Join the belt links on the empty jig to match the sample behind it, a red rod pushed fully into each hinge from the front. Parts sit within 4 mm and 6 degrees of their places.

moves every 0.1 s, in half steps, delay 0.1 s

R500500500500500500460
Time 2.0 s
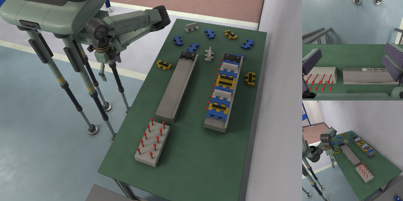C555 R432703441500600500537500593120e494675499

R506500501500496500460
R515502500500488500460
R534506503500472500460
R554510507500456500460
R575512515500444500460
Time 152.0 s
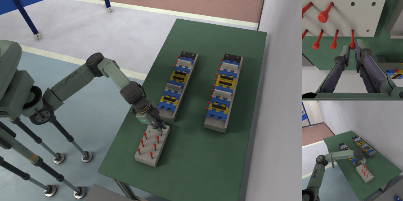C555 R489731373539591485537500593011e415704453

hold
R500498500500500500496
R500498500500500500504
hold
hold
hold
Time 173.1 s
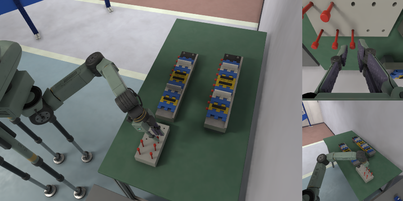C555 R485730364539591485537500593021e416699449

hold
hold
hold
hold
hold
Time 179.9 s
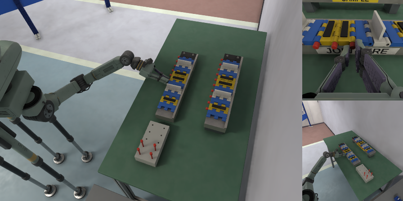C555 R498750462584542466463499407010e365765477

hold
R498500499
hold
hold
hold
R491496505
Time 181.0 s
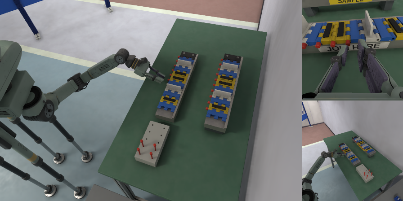C555 R490745460583544467459510410022e361764479

R478470415568536492500
R480472409570540493500
R483472408568544492500
R482472406570548493500
R479474407567550493500
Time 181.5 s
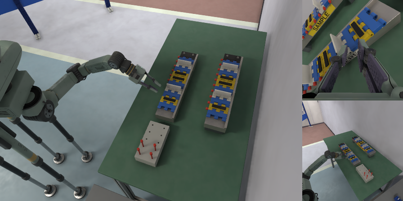C555 R484737437576557470436561453021e364749484

R480474405566552495500
R481478408562552495500
R481480408559554496500
R481480408559556496500
R481482408558560498500
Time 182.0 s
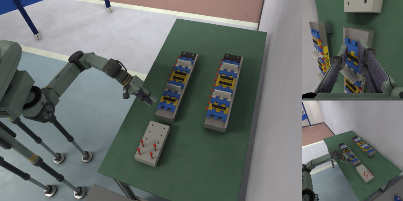C555 R479731411566571474435570530021e377726485

R481484408555562499500
R481486408554562498500e564434457
R480486409549564498500e566444449
R481488408549566498500
R481490408548568500500
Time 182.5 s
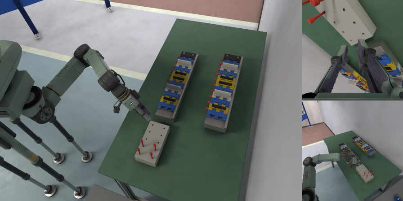C555 R473726386553582479474540588022e394706474

R482490410546566501500
R482490415539566502500
R484494424534558503500
R488496446523542502500
R493496468513526501500
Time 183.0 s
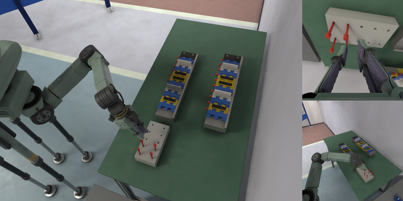C555 R468724363541590484530503595022e409693456

R499498488
hold
R500500500500500500500
hold
R500502500
R500506500
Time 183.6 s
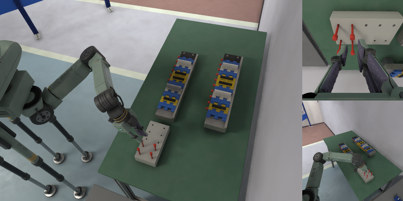C555 R468724361539591484537500593022e412692452

R500512500
R500522500
R500530500
R500526500
R500516500
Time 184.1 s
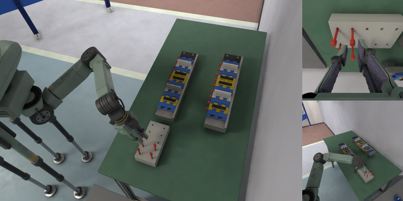C555 R468729361539591484537500593022e412694453

hold
R500502500
R500500500500500500486
hold
hold
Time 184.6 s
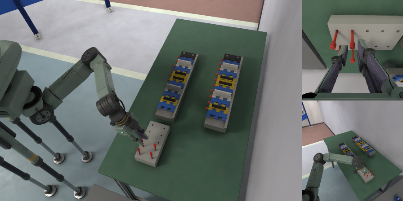C555 R468731361539591484537500593018e412695453

hold
hold
hold
R500500500500500500496
R500500500500500500504
hold
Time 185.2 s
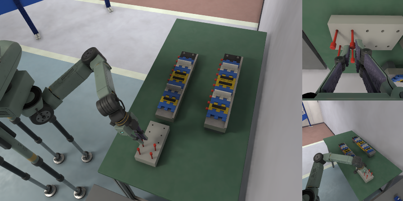C555 R468731361539591484537500593010e412695453

hold
hold
hold
R500482500
R500460500
R498428499
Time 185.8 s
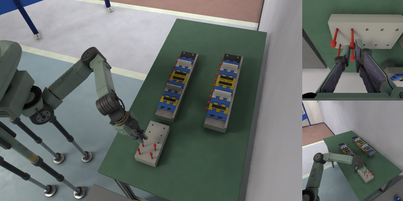C555 R468728361539591484537500593010e412694453

R500404504498498499500
R501408518494486499500
R501436536486470498500
R503476561472452498500e463512551
R504506581461438498500e450536574
